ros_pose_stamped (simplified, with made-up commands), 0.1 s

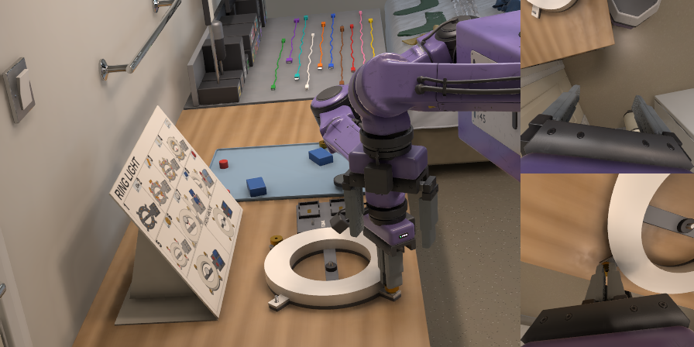R 380 78 40, 0 0 -100, 17 -99 0, 9. L 470 327 282, 0 0 -100, -72 69 0, 94. Base. Camera 855 1316 868, -19 -89 -41, -96 26 -12
right_pose: {position: {x: 0.3800, y: 0.0777, z: 0.0400}, orientation: {x: -0.996, y: -0.085, z: -0.001, w: 0.000}}
right_gripper: {position: 0.0091}
left_pose: {position: {x: 0.4702, y: 0.3271, z: 0.2819}, orientation: {x: -0.392, y: 0.920, z: 0.000, w: 0.001}}
left_gripper: {position: 0.0940}
base: {forward: 0.0000, left: 0.0000, turn_left: 0.000}

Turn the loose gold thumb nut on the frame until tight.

right_pose: {position: {x: 0.3815, y: 0.0781, z: 0.0309}, orientation: {x: -0.979, y: 0.206, z: -0.001, w: 0.000}}
right_gripper: {position: 0.0094}
left_pose: {position: {x: 0.4720, y: 0.3283, z: 0.2809}, orientation: {x: -0.392, y: 0.920, z: 0.000, w: 0.000}}
base: {forward: 0.0001, left: 0.0000, turn_left: 0.000}
